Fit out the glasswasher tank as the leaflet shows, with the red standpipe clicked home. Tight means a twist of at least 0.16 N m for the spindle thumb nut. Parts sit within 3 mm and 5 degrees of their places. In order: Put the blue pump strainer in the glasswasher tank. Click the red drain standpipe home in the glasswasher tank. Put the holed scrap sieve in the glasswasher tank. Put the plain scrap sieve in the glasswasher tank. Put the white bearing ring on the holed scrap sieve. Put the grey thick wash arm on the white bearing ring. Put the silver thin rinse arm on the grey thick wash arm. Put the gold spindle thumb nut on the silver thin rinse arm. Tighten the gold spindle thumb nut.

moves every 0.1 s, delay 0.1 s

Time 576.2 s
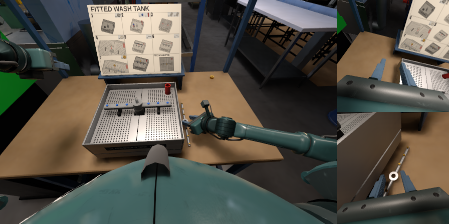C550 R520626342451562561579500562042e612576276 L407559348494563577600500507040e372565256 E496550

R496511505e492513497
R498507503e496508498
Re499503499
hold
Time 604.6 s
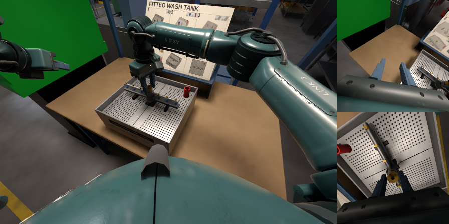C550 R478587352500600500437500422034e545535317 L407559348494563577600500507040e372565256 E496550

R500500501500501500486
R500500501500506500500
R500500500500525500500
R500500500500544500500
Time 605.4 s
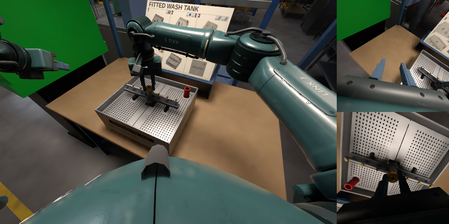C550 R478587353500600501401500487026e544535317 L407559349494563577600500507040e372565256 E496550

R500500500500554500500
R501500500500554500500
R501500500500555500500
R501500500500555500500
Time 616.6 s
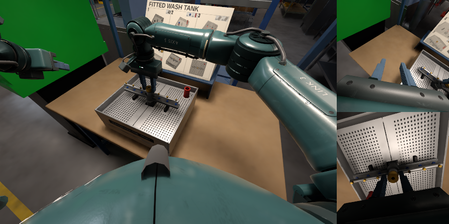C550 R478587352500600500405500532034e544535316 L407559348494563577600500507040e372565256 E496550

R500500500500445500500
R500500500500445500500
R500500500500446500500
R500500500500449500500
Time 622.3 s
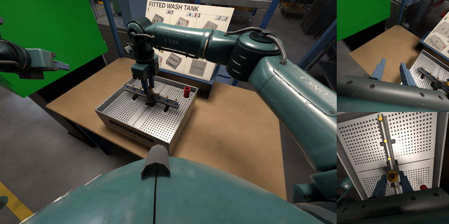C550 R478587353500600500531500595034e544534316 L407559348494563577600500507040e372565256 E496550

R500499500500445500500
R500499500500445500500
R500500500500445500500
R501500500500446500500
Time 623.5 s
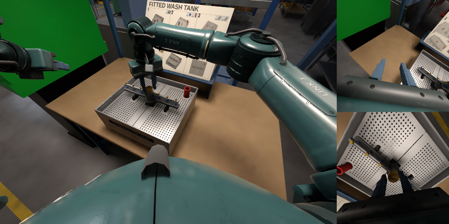C550 R478587353500600500413500451034e545535317 L407559348494563577600500507040e372565256 E496550

R500500500500489500500
hold
hold
R500500500500501500486
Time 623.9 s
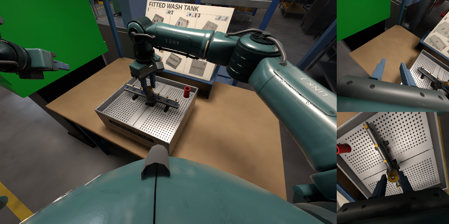C550 R478587353500600500437500422034e545535317 L407559348494563577600500507040e372565256 E496550

R500500500500506500500
R500500500500525500500
R501500500500544500500
R501500500500553500500
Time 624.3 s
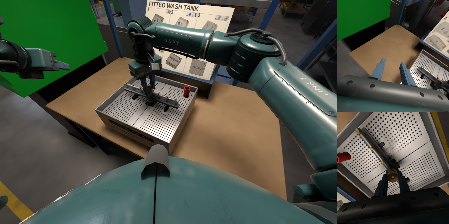C550 R478587353500600500425500433026e545535317 L407559348494563577600500507040e372565256 E496550

R501500500500554500500
R501500500500554500490
R501500501500554500500
R501500501500555500500
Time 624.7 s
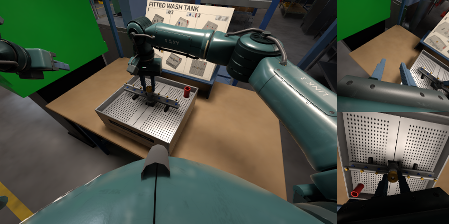C550 R478587352500600501400500508026e545535317 L407559348494563577600500507040e372565256 E496550

R501500500499555500500
R502500500499555500500
R502500500500555500500
R502500500500555500500
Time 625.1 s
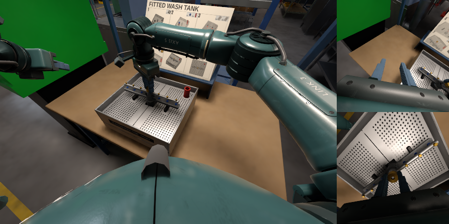C550 R478587352500600500438500579026e544535316 L407559348494563577600500507040e372565256 E496550

R502500500499555500500
R502500500499554500500
R502500500500554500500
R502500500499555500500
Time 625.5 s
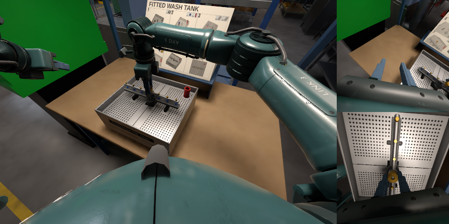C550 R478587353500600500526500597026e544534316 L407559348494563577600500507040e372565256 E496550

R502500499499555500500
R502500499499555500500
R502500499499555500500
R501500499499555500500
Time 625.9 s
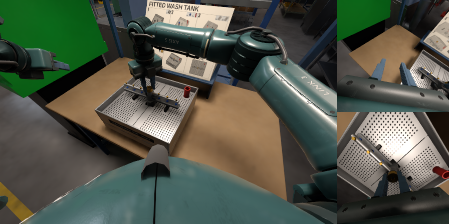C550 R478587353500600500589500546026e545534316 L407559348494563577600500507040e372565256 E496550

R501500499499555500500
R501500499499554500500
R501500499499554500500
R501500499499555500500
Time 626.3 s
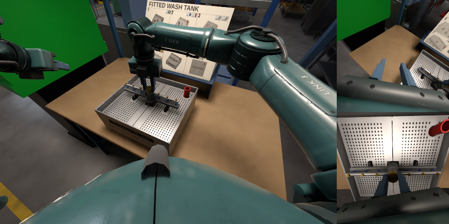C550 R478587353500600500597500476026e544534316 L407559348494563577600500507040e372565256 E496550

R501500499499555501500
R501500499500555501500
R500500499500555500500
R500500499500555500500
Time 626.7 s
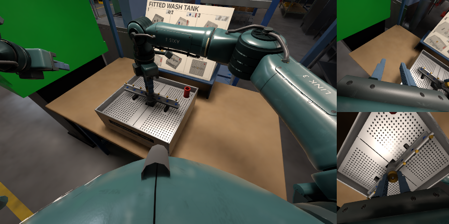C550 R478587353500600500540500408026e545533316 L407559348494563577600500507040e372565256 E496550

R501500500500480500490
R501500500500457500490
R501500500500472500490
hold
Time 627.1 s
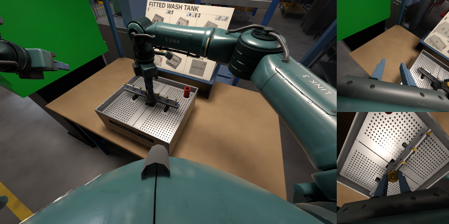C550 R478587353499600500542501409027e545533316 L407559348494563577600500507040e372565256 E496550

hold
R501500500500505500500
R501500500500509500500
R501500500500507500500
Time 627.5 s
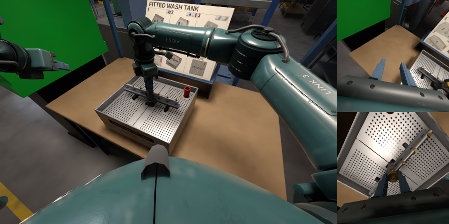C550 R478587353499600500544501410027e545533316 L407559348494563577600500507040e372565256 E496550

hold
hold
R501500500500506500500
R501500500500511500500
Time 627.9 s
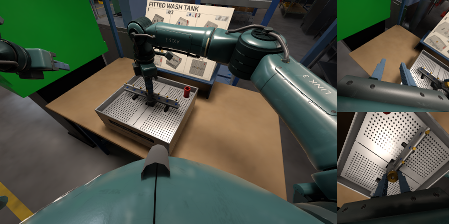C550 R478587353499600501538501408027e545533316 L407559348494563577600500507040e372565256 E496550

R501500500500509500500
hold
hold
R501500500500507500500
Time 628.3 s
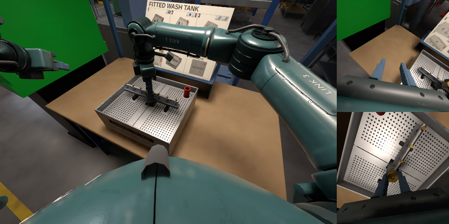C550 R478587353499600501530501405027e545533316 L407559348494563577600500507040e372565256 E496550

R501500500500512500500
R501500500500509500500
hold
hold
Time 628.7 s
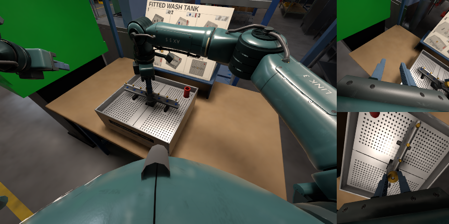C550 R478587353499600501519501402027e545533316 L407559348494563577600500507040e372565256 E496550

R500500500500506500500
R500500500500511500500
R500500500500509500500
hold
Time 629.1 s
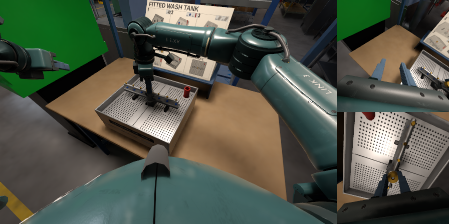C550 R478587353500600500511500401026e545533317 L407559348494563577600500507040e372565256 E496550

hold
R499500500500505500500
R499500500500510500500
R500500500500508500500
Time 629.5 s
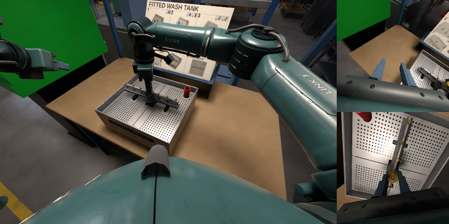C550 R478587353500600500503500400026e545533316 L407559348494563577600500507040e372565256 E496550

hold
hold
R500500500500501500516
hold
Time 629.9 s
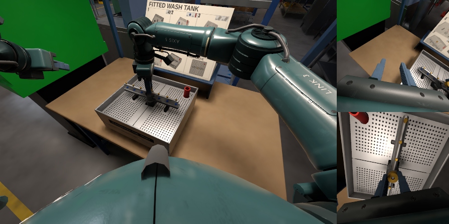C550 R478587353500600500499500400026e545533316 L407559348494563577600500507040e372565256 E496550

hold
hold
hold
hold
R501489500
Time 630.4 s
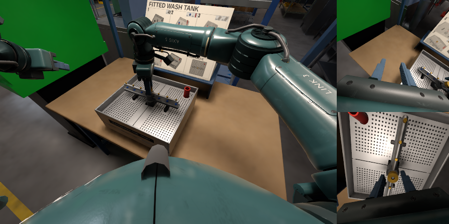C550 R478587353500600500498500400042e545533316 L407559348494563577600500507040e372565256 E496550

R503479500
R515473498
R528473497
R539476497
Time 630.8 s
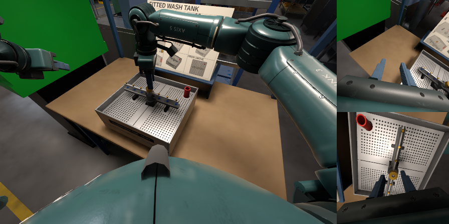C550 R481580352500600500498500400042e548529316 L407559349494563577600500507040e372565256 E496550

R542481495
R539485496
R533487497
R525490497
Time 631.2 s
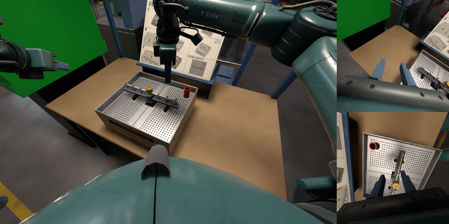C550 R500570351500600501498501400042e565525316 L407559349494563577600500507040e372565256 E496550

R517494498
R508498499
hold
R500500500
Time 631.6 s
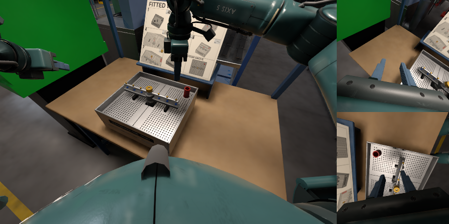C550 R506568350500600500498500400042e572523314 L407559348494563577600500507040e372565256 E496550

hold
hold
hold
hold
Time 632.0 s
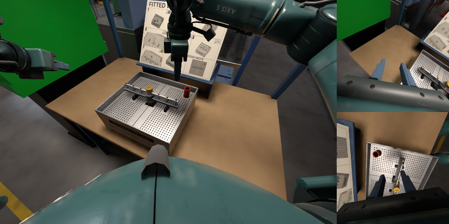C550 R506568350500600500498500400042e572523314 L407559348494563577600500507040e372565256 E496550

hold
hold
hold
hold
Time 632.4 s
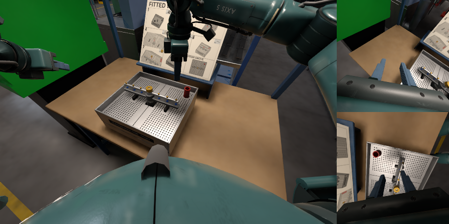C550 R506568350500600500498500400042e572523314 L407559348494563577600500507040e372565256 E496550

done
